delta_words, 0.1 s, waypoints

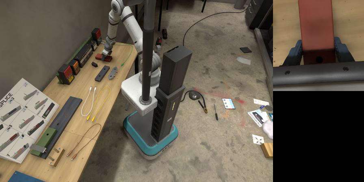R -319 963 1203, -42 90 14, 32 0 95, 58. Base. Camera 985, -1 77 63, 100 2 0

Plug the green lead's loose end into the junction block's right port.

R up 2 tipaway 1 open 18 B501500500
